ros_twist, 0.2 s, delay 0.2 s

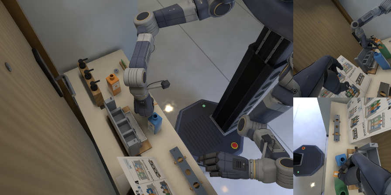R 465 -61 161, -43 -35 -83, 39 76 -52, 0, tips 15 40 124, 17 52 126, 6 45 62, -10 43 56, -22 41 51. L 438 265 254, 44 -37 -82, -63 53 -57, 26, tips 15 -19 124, 15 -75 125, 6 -43 74, -10 -41 66, -21 -39 60. Base. Camera 707 345 1058, -23 -44 -87, -87 49 -1

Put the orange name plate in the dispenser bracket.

right_twist: {linear: {x: 0.080, y: -0.003, z: -0.012}, angular: {x: 0.39, y: -0.31, z: -0.86}}
right_gripper: {position: 0.000}
right_thumb: {thumb_x: 0.006, thumb_y: -0.001, thumb_z: 0.004}
right_index: {index_x: 0.000, index_y: 0.000, index_z: 0.000}
right_middle: {middle_x: 0.000, middle_y: 0.000, middle_z: 0.000}
right_ring: {ring_x: 0.000, ring_y: 0.000, ring_z: 0.000}
right_little: {little_x: 0.000, little_y: 0.000, little_z: 0.000}
left_twist: {linear: {x: 0.000, y: -0.002, z: 0.000}, angular: {x: 0.00, y: 0.00, z: 0.00}}
left_gripper: {position: 0.026}
left_thumb: {thumb_x: 0.000, thumb_y: 0.000, thumb_z: 0.000}
left_index: {index_x: 0.000, index_y: 0.000, index_z: 0.000}
left_middle: {middle_x: 0.000, middle_y: 0.000, middle_z: 0.000}
left_ring: {ring_x: 0.000, ring_y: 0.000, ring_z: 0.000}
left_little: {little_x: 0.000, little_y: 0.000, little_z: 0.000}
cmd_vel: {linear: {x: 0.000, y: 0.000}, angular: {z: 0.00}}
